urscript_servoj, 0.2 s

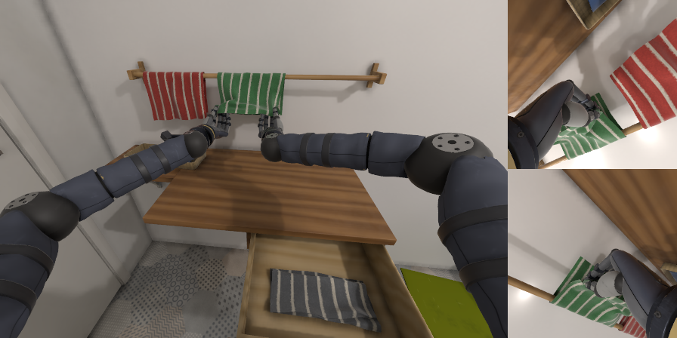R joints 106 14 -113 75 14 -56 -75, 794 -72 1025, 82 -2 57, 57 -1 -82, 0, tips 14 40 125, 21 48 125, 6 48 126, -12 47 122, -28 49 109. L joints 86 29 -80 76 7 -36 -104, 815 134 1025, 80 -16 57, -56 11 82, 0, tips 16 -41 125, 22 -51 126, 4 -46 126, -13 -47 122, -28 -49 109. Torso joints 486. Base. Head 0 33. Camera 140 0 1217, 84 0 -54, 0 -100 0
servoj([1.8504, 0.2506, -1.9785, 1.3056, 0.2476, -0.9839, -1.3125]) # right
rq_move(255) # right
set_thumb([0.014, 0.040, 0.125]) # right
set_index([0.021, 0.048, 0.125]) # right
set_middle([0.006, 0.048, 0.126]) # right
set_ring([-0.012, 0.047, 0.122]) # right
set_little([-0.028, 0.049, 0.109]) # right
servoj([1.4944, 0.5077, -1.3979, 1.3199, 0.1242, -0.6268, -1.8236]) # left
rq_move(255) # left
set_thumb([0.016, -0.041, 0.125]) # left
set_index([0.022, -0.051, 0.126]) # left
set_middle([0.004, -0.046, 0.126]) # left
set_ring([-0.013, -0.047, 0.122]) # left
set_little([-0.028, -0.049, 0.109]) # left
set_torso([0.486])
set_base([0.000, 0.000, 0.0000])
set_head([0.0011, 0.5751])

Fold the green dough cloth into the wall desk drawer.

servoj([1.9535, 0.2820, -1.9390, 1.3869, 0.5224, -1.0039, -1.4825]) # right
set_thumb([0.020, 0.076, 0.105]) # right
set_index([0.019, 0.030, 0.116]) # right
set_middle([0.005, 0.037, 0.120]) # right
set_ring([-0.012, 0.048, 0.122]) # right
servoj([1.6606, 0.5534, -1.4904, 1.4014, 0.5030, -0.7362, -2.0051]) # left
set_thumb([0.020, -0.078, 0.105]) # left
set_index([0.019, -0.030, 0.116]) # left
set_middle([0.005, -0.037, 0.120]) # left
set_base([0.000, 0.000, -0.0003])
